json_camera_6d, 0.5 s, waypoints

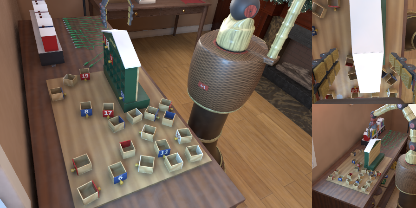R -169 -358 990, -12 76 64, 91 -18 38, 98. Camera 778, 11 -75 -65
{"arm": {"position": [-0.169, -0.358, 0.990], "rotation": [-0.403, -0.629, 0.665, 0.908, -0.183, 0.377], "gripper": 0.098}}

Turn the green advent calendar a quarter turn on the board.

{"arm": {"position": [-0.169, -0.308, 1.039], "rotation": [-0.422, -0.627, 0.655, 0.901, -0.211, 0.379], "gripper": 0.098}}
